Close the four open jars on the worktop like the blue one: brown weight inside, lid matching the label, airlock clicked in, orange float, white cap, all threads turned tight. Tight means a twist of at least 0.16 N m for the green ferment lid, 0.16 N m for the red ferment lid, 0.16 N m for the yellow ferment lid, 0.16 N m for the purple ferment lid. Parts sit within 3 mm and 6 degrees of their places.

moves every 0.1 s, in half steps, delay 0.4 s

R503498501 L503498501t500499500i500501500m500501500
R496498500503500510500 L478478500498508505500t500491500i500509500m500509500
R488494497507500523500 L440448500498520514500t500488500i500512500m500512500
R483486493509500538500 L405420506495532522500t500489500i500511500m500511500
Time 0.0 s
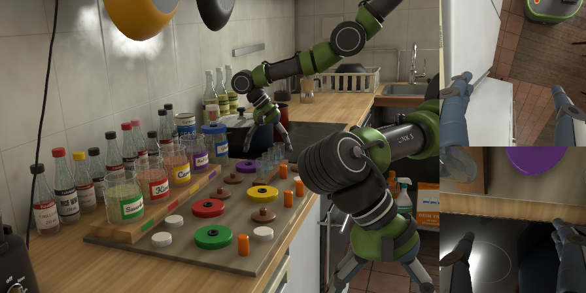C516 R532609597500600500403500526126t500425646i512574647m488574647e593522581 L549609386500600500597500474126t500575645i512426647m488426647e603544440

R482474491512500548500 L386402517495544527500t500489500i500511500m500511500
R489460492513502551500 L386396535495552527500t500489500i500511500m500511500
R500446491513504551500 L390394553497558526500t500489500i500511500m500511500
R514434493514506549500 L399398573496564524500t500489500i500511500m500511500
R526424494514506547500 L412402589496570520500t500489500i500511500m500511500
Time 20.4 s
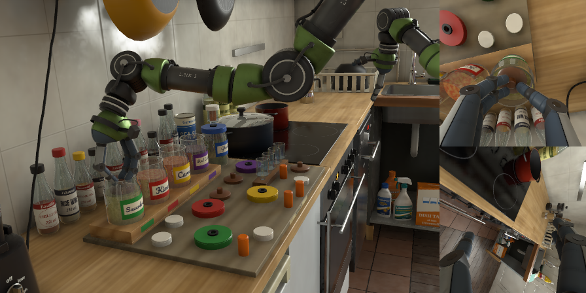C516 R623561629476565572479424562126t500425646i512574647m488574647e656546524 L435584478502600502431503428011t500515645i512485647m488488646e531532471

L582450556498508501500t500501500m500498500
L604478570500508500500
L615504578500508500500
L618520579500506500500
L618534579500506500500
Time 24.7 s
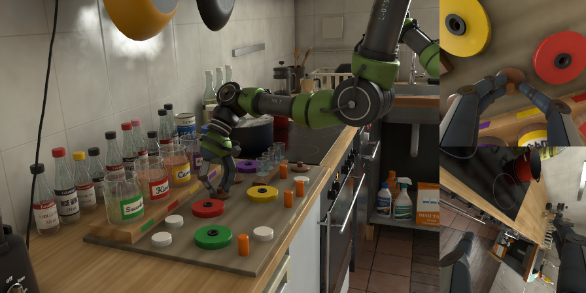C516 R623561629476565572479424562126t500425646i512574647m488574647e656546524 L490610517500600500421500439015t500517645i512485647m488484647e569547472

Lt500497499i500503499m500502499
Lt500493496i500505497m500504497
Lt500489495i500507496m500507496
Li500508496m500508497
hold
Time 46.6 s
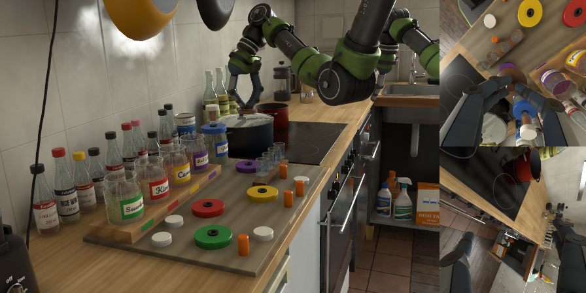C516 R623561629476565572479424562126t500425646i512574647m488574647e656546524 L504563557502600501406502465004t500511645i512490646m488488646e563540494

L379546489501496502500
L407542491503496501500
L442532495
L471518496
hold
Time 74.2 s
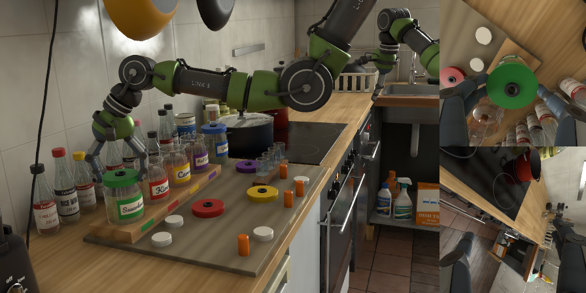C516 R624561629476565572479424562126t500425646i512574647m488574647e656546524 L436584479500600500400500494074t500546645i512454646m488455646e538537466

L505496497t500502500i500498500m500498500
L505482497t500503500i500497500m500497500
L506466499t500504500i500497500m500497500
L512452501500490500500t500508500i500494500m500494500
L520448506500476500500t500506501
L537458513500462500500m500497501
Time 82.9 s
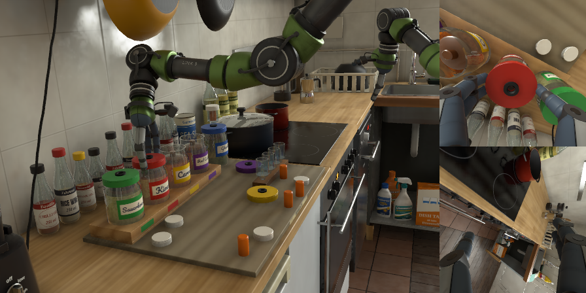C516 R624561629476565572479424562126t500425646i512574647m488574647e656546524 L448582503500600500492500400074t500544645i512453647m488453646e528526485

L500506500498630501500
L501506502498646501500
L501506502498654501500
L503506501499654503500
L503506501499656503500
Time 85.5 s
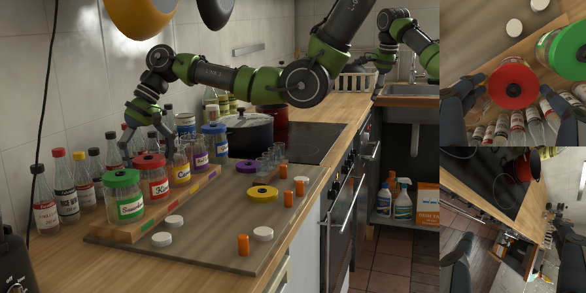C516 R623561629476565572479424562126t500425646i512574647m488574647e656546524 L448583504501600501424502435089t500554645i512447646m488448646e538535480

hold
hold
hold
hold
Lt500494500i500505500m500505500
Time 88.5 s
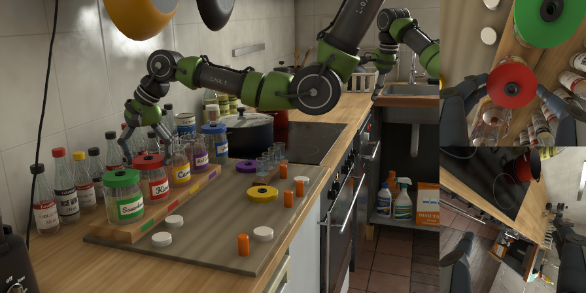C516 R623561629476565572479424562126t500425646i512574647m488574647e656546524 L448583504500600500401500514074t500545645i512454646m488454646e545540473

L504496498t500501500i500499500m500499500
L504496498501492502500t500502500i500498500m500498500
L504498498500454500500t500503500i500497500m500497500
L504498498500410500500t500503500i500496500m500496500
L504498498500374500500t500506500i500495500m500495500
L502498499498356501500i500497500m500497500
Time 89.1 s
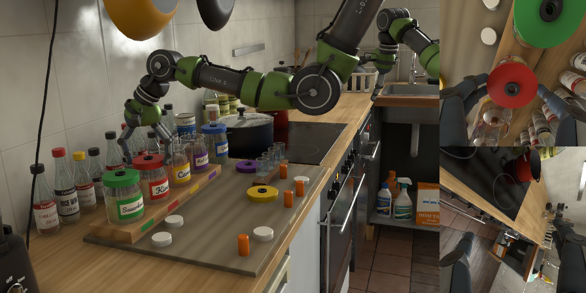C516 R623561629476565572479424562126t500425646i512574647m488574647e656546524 L448583504500600500401500514078t500548645i512453646m488453646e546540473

L500496500499350503500t500503500
L498496501497348504500t500500501
L499496498497346504500
L499496498496354502500
L500494496498392501500
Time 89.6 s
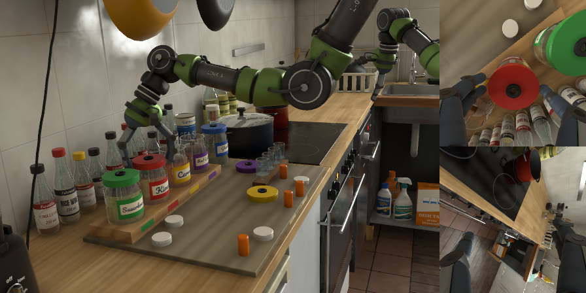C516 R623561629476565572479424562126t500425646i512574647m488574647e656546524 L448583504502600501418502443088t500554645i512448646m488448646e541536478

L503496496498436501500
L503496496
hold
hold
hold
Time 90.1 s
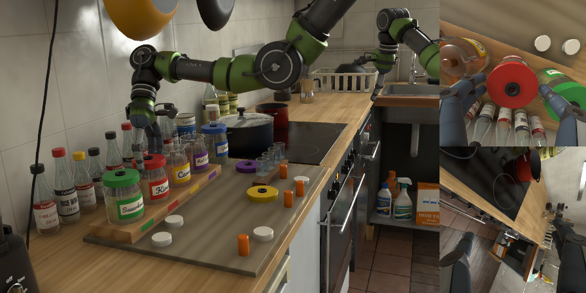C516 R623561629476565572479424562126t500425646i512574647m488574647e656546524 L448583504500600500490500401088t500553646i512448646m488448646e529527484

Lt500496500i500505500m500505500
Lt500495500i500506500m500506500
Li500506500m500506500
Lt500495500i500501500m500506500
Lt500495500m500501500
Lt500499500i500501500m500501500
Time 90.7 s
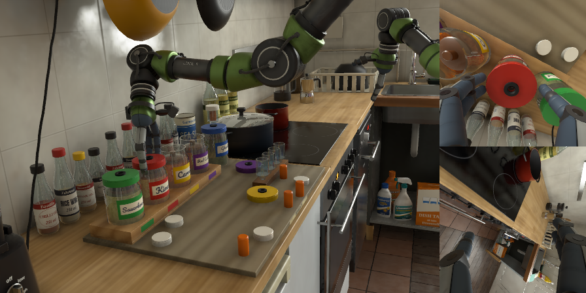C516 R623561629476565572479424562126t500425646i512574647m488574647e656546524 L448582504500600500492500400084t500551646i512450646m488450646e528526485

Lt500492499i500508500m500508500
Lt500484499i500515500m500515500
L502500499500508500500t500477497i500520499m500521499
L502504499500546500500
L502508499500590500500t500476496i500520498m500521498
L502508499500626500500
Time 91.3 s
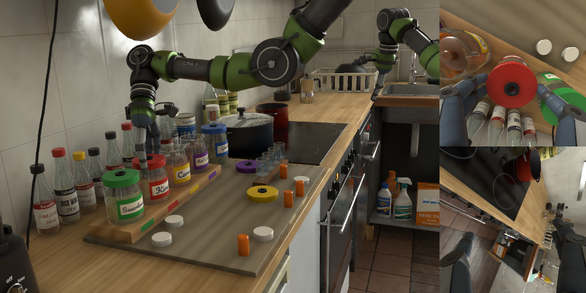C516 R623561629476565572479424562126t500425646i512574647m488574647e656546524 L448583504500600500492500400075t500546645i512453646m488453646e528526485

L502506499498644501500
L502506499498652501500
L502506499498654501500
L502506499499654503500
L502504499500646504500
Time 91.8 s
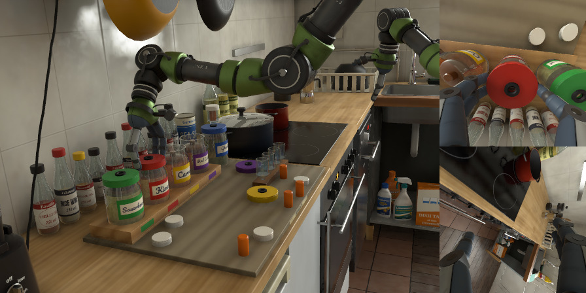C516 R623561629476565572479424562126t500425646i512574647m488574647e656546524 L448583504501600501442501419074t500546645i512454646m488455646e536533481

L502504499500608504500
L502504499502564504500
hold
hold
L502504499501504502500
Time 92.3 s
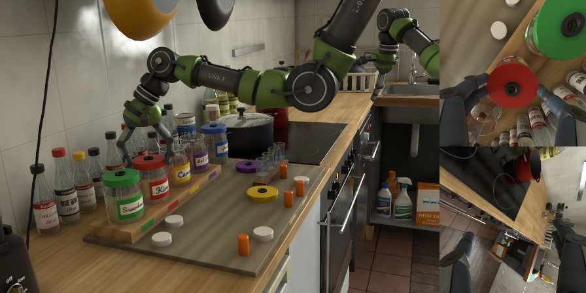C516 R623561629476565572479424562126t500425646i512574647m488574647e656546524 L448583504501600500400501502074t500546645i512454646m488455646e545540474

hold
hold
L504500498t500482498i500515499m500515499
L504496498t500494500i500505500m500505500
Lt500501500i500499500m500499500
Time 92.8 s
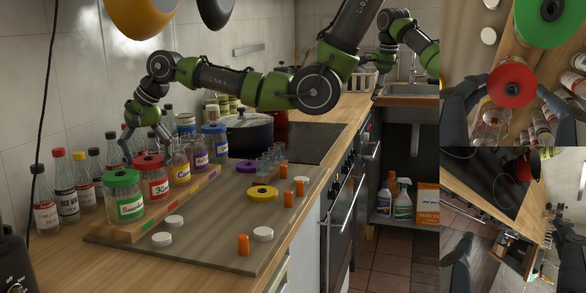C516 R623561629476565572479424562126t500425646i512574647m488574647e656546524 L448583504500600500401500514074t500546645i512454646m488455646e545540473

L502496499500492500500t500502500i500498500m500498500
L504498498500456500500t500503500i500497500m500497500
L504498498500410500500t500503500i500496500m500496500
L504498498500374500500t500506500i500495500m500495500
L500498500498356501500t500504500i500497500m500497500
L500496500499350503500
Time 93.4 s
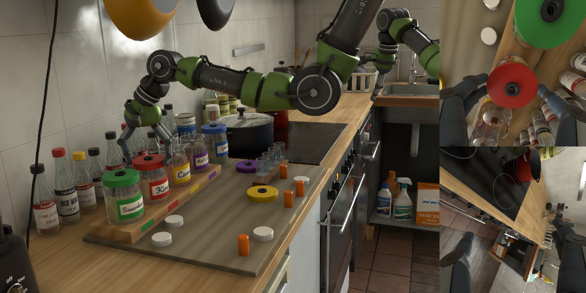C516 R623561629476565572479424562126t500425646i512574647m488574647e656546524 L448583504501600500400501504081t500550645i512451646m488452646e545540473

L498496501497348504500
L499496498496346502500t500500501
L499496498496354502500
L501494497496392502500
L503496496498436501500t500499500
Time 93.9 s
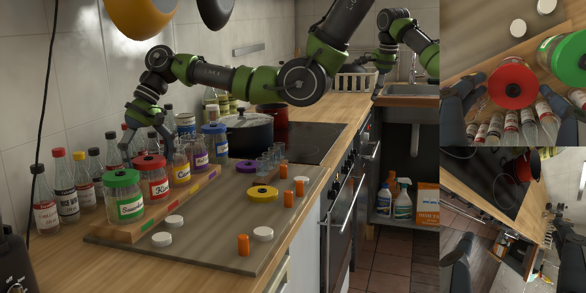C516 R623561629476565572479424562126t500425646i512574647m488574647e656546524 L448583504501600501438501421088t500554645i512448646m488448646e538535480

L503496496
hold
hold
hold
Lt500496500i500505500m500505500
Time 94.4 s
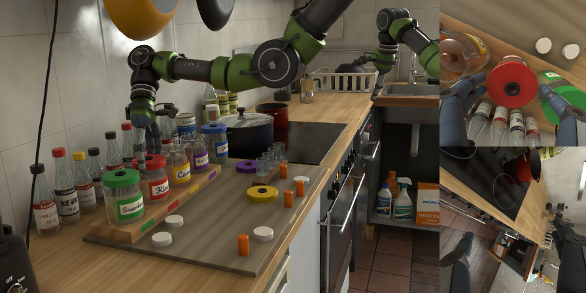C516 R623561629476565572479424562126t500425646i512574647m488574647e656546524 L448583504500600500491500400088t500553646i512448646m488448646e529527485

Lt500495500i500506500m500506500
Lt500495500i500506500m500506500
Lt500495500i500501500m500501500
Lt500495500
Li500505500m500505500
Lt500487499i500512500m500512500
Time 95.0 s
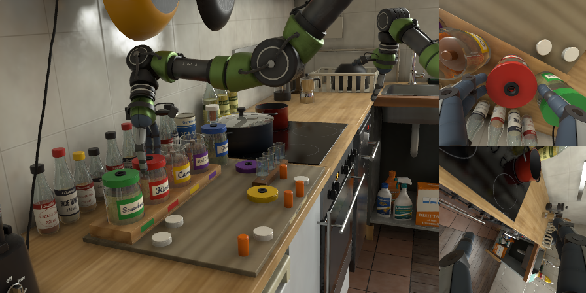C516 R623561629476565572479424562126t500425646i512574647m488574647e656546524 L448583504500600500492500400079t500549645i512452646m488452646e528526485

Lt500479497i500519499m500519499
L502500499500508500500t500477497i500520499m500520499
L502510499500544500500t500476496i500521498m500521498
L503522501500590500500
L503522501500626500500t500477497
L503522501498644501500
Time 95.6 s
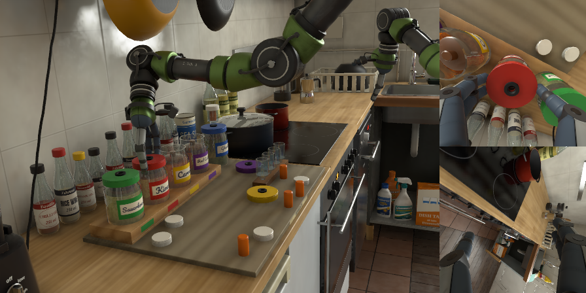C516 R623561629476565572479424562126t500425646i512574647m488574647e656546524 L448583504500600500490500401074t500545645i512453646m488454646e528526485

L502520499498652501500
L502520499498654501500
L504520498498654501500
L504518498499646503500
L504518498501610502500
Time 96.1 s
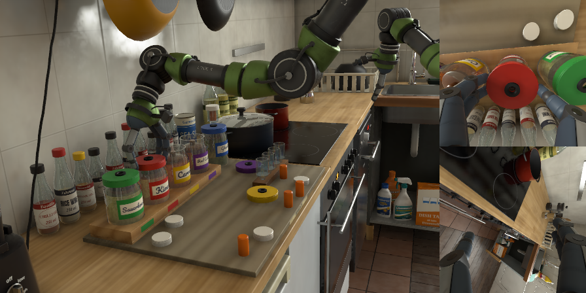C516 R624561629476565572479424562126t500425646i512574647m488574647e656546524 L448584504501600501420501440074t500546645i512455646m488455646e538534480

L502518499501566502500
L501516497501530502500
hold
hold
hold
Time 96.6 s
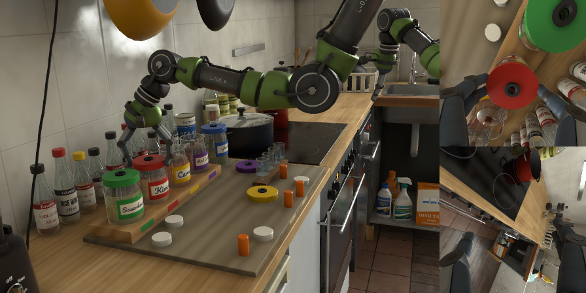C516 R624561629476565572479424562126t500425646i512574647m488574647e656546524 L448584504500600500401500511074t500546645i512454646m488455646e545540473

L503508496t500482499i500515500m500514500
L503500496t500494500i500505500m500505500
L503498496t500501500i500499500m500499500
L503496496t500502500i500498500m500498500
L503484496t500503500i500497500m500497500
L507464497500500500500t500504500i500497500m500497500
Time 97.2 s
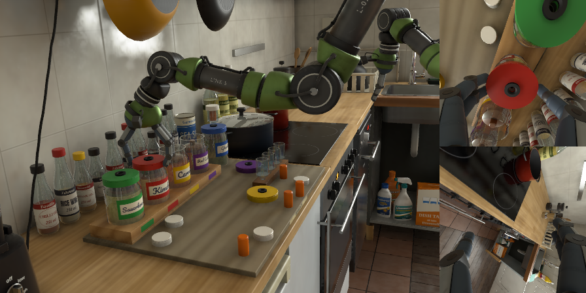C516 R624562629476565572479424562126t500425646i512574647m488574647e656546524 L448583504500600500401500513075t500547645i512454646m488454646e545540473

L524438500500490500500t500507500i500493500m500493500
L547424506500478500500i500495500m500494500
L585440510500466500500t500503501m500497501
L616468515500458500500
L637500517500456500500
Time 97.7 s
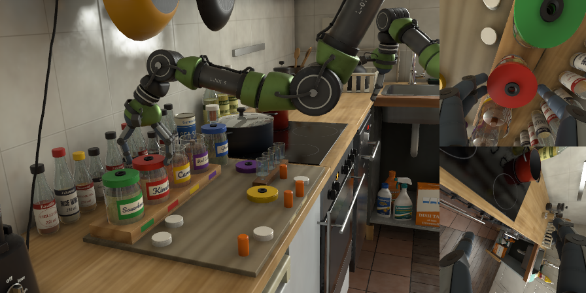C516 R623561629476565572479424562126t500425646i512574647m488574647e656546524 L448580504500600500401500513085t500552645i512449646m488449646e546540473

L646522517500456500500
L647538516500458500500
L646548517499458498500i500500501
L643554516499460498500
L638560516499460498500
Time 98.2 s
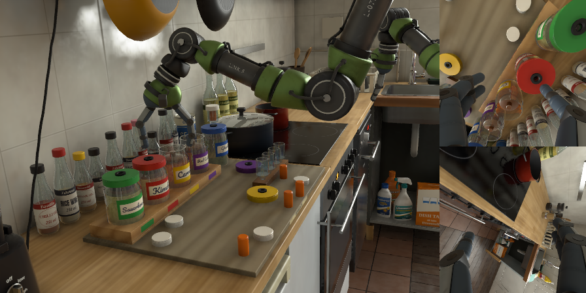C516 R623561629476565572479424562126t500425646i512574647m488574647e656546524 L469574507500600500401500488092t500555646i512446646m488446647e559545471

L636564515500460500500
L633570514500460500500
L629576514500460500500
L619578512500460500500
L590570508499466498500
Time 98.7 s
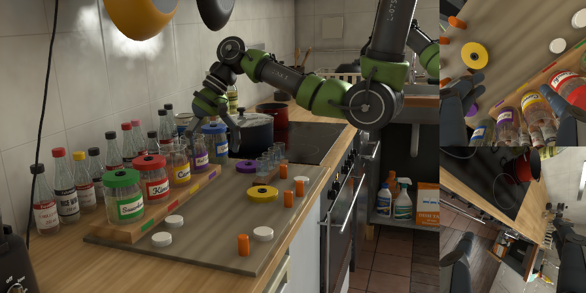C516 R623561629476565572479424562126t500425646i512574647m488574647e656546524 L496584510500600500408500461092t500555646i512446647m488446647e578549464

L560556505502472499500
L531536501
L515518499
L506506499499496498500
hold
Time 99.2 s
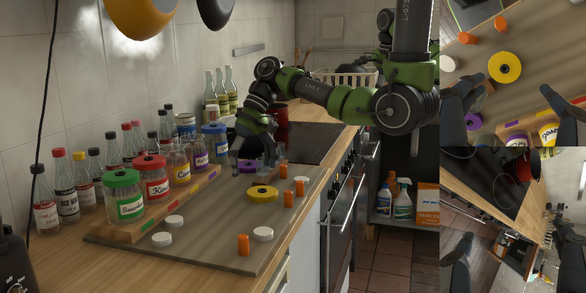C516 R623561629476565572479424562126t500425646i512574647m488574647e656546524 L516597513499600500419499441092t500555646i512446647m488446647e586550457

hold
L502500499500500500500
hold
hold
hold
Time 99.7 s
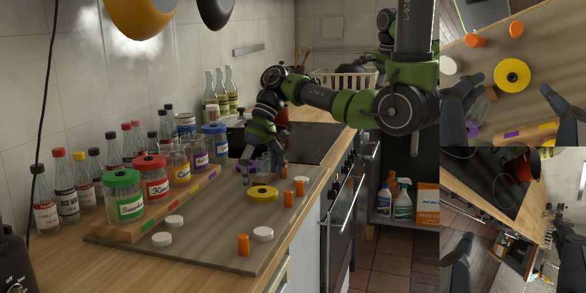C516 R623561629476565572479424562126t500425646i512574647m488574647e656546524 L518600513500600500423500437092t500555646i512446647m488446647e586550457

hold
hold
L499500498
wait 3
L501508497
L501522497
L499544498
L499560498
L499560498
L500550500
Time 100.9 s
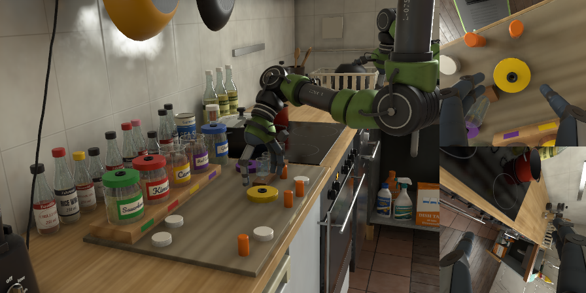C516 R623561629476565572479424562126t500425646i512574647m488574647e656546524 L518601513500600500423500437092t500555646i512446647m488446647e586550457

L502530499
hold
hold
hold
hold
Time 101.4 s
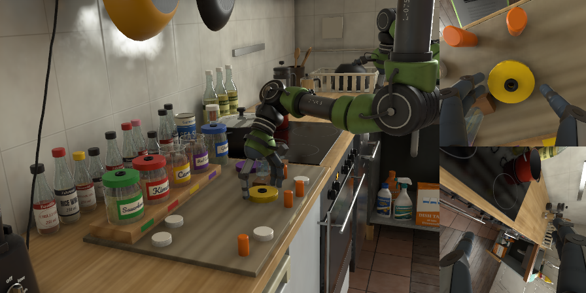C516 R623561629476565572479424562126t500425646i512574647m488574647e656546524 L518611513500600500423500437092t500555646i512446647m488446647e585550457

Lt500496500i500504500m500504500
hold
Lt500496500i500504500m500504500
Lt500496500i500504500m500504500
Lt500496500i500504500m500504500
Lt500496500i500504500m500504500
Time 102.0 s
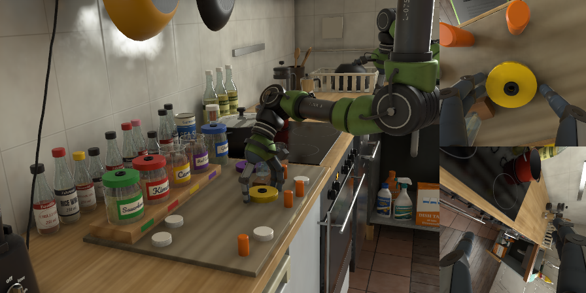C516 R623561629476565572479424562126t500425646i512574647m488574647e656546524 L518612513500600500423500437086t500552646i512448647m488449647e586550457

Lt500496500i500504500m500504500
Lt500501500i500504500m500499500
Lt500496500i500503500m500503500
Lt500487499i500509500m500510500
Lt500477497i500515499m500516499
Lt500476496i500518498m500518498
Lt500476497i500520498m500520498
Lt500477497
L499492498
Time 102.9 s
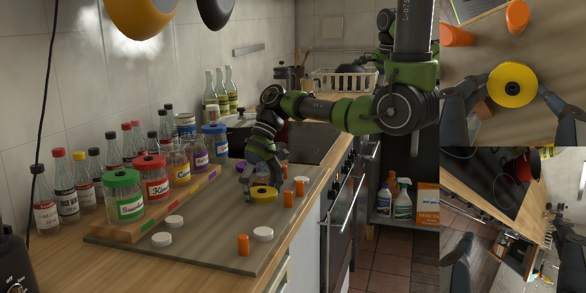C516 R623561629476565572479424562126t500425646i512574647m488574647e656546524 L518612513500600500423500437075t500546645i512454647m488454647e586550457

L499478498501498502500
L496452500501496502500
L488422503500492500500
L474398506500488500500
L457384512500482500500
L435386518500478500500
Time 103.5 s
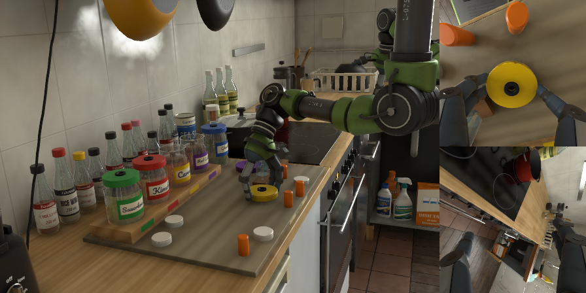C516 R623561629476565572479424562126t500425646i512574647m488574647e656546524 L518610513500600500423500436074t500545645i512454647m488454647e586550457

L418394524500474500500
L402408527500472500500
L390420530500470500500
L381434530500468500500
L376446533500468500500
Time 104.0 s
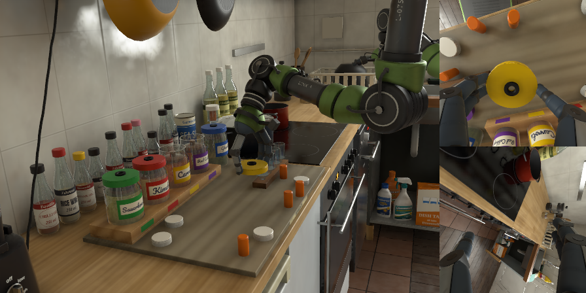C516 R623561629476565572479424562126t500425646i512574647m488574647e656546524 L509590515500600500431500428074t500545645i512454647m488454647e578549465

L372460533500466500500
L368470534500466500500
L368480534501464502500
L372490534501462502500
L391498528501466502500
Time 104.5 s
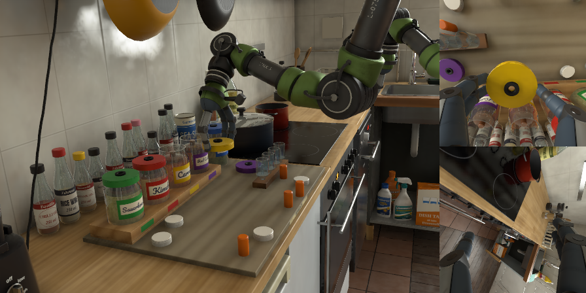C516 R623561629476565572479424562126t500425646i512574647m488574647e656546524 L486577522500600500447500415074t500545645i512454647m488454647e558543482

L423502519501472502500
L456504510501480502500
hold
hold
hold
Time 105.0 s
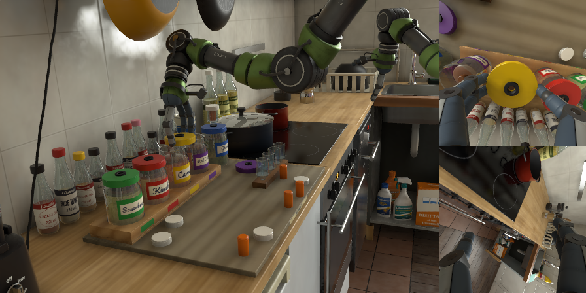C516 R623561629476565572479424562126t500425646i512574647m488574647e656546524 L463576528500600500469500405074t500545645i512454647m488454647e537529494

hold
hold
L500506500
L500512500
L500524500
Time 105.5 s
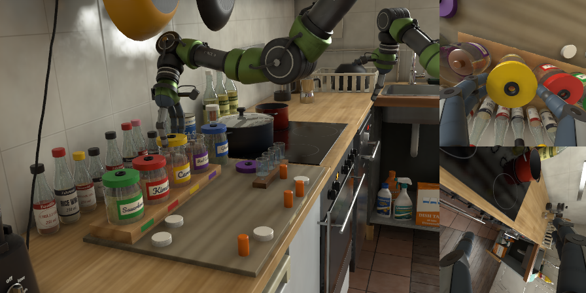C516 R623561629476565572479424562126t500425646i512574647m488574647e656546524 L460576529499600500473500404074t500545645i512454647m488454647e535527495

L500532500
L501532497
L501526497500500500500
L501516497
hold
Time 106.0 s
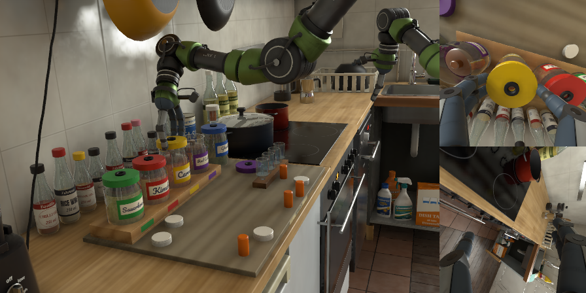C516 R623561629476565572479424562126t500425646i512574647m488574647e656546524 L460580529499600500473500404074t500545645i512454647m488454647e535527495

hold
hold
hold
L500508500500546500500
L500508500500592500500
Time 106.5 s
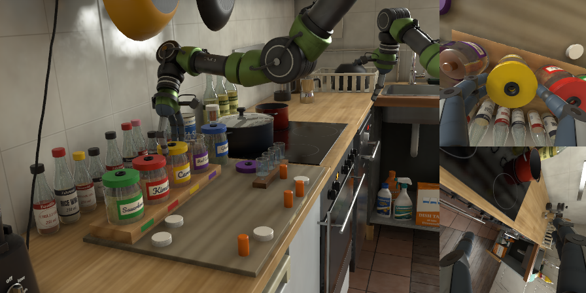C516 R624561629476565572479424562126t500425646i512574647m488574647e656546524 L460582529500600501473500404074t500545645i512454647m488454647e535527495

L500508500500630500500
L500508500498646501500
L500508500498652501500
L500508500499654503500
L500506500499656503500
